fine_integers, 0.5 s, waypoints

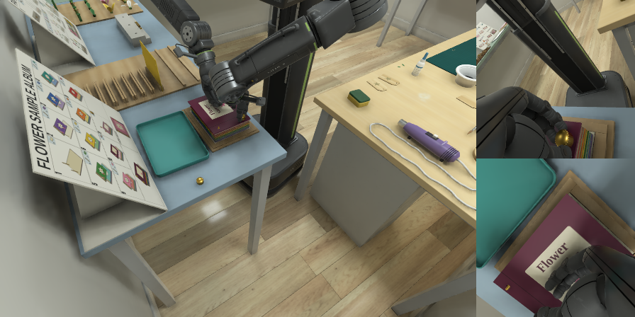R 448 166 886, 22 95 -22, -5 -21 -98, 18, tips 13 24 105, 20 55 105, 5 54 105, -8 34 56, -18 33 50. L 426 243 861, 0 0 -100, 83 56 0, 12, tips 12 -28 105, 20 -54 106, 5 -50 106, -8 -34 55, -17 -33 50. Base. Camera 836 664 1368, -44 -46 -77, -73 68 1
44801,16596,88551,-17806,2043,-1669,1791,1260,2404,10484,1968,5482,10543,518,5427,10522,-835,3395,5586,-1754,3309,4969,42633,24266,86050,14637,27763,20,1166,1169,-2778,10471,2043,-5405,10568,512,-5003,10558,-826,-3429,5519,-1745,-3318,5036,0,0,0

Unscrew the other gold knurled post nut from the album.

44800,16574,88184,-17775,2077,-1668,2248,1272,2415,10484,1964,5467,10467,643,6444,10614,-842,3404,5508,-1812,3331,4948,42487,24402,85850,-4092,31147,86,0,1486,-4613,9699,1833,-4256,10161,512,-3981,10031,-824,-3427,5222,-1764,-3323,4675,-1,-18,-6
